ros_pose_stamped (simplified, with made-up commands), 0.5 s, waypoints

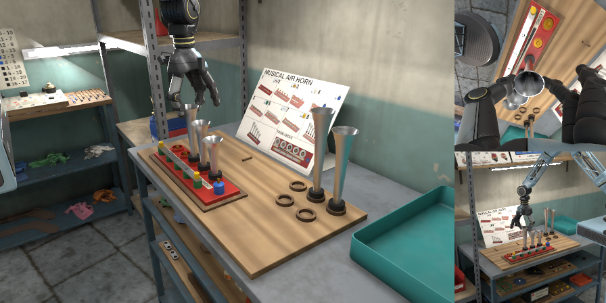R 630 288 228, 0 0 -100, 92 39 0, 42, tips 0 -37 176, 30 96 176, 0 29 178, -30 96 175. Base. Camera 210 -593 523, 48 77 -42, 84 -54 -4
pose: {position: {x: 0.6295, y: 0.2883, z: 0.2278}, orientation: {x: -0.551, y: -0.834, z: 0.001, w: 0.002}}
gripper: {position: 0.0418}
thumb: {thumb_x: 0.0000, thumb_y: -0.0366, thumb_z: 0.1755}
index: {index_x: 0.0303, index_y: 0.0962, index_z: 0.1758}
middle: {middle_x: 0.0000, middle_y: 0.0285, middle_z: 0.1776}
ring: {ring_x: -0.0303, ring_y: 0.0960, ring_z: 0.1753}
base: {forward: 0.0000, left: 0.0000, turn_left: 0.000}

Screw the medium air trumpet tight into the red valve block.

pose: {position: {x: 0.6289, y: 0.2852, z: 0.2285}, orientation: {x: -0.897, y: -0.441, z: 0.003, w: -0.002}}
gripper: {position: 0.0269}
thumb: {thumb_x: 0.0000, thumb_y: -0.0265, thumb_z: 0.1732}
index: {index_x: 0.0303, index_y: 0.0946, index_z: 0.1757}
middle: {middle_x: 0.0000, middle_y: 0.0104, middle_z: 0.1724}
ring: {ring_x: -0.0303, ring_y: 0.0948, ring_z: 0.1759}
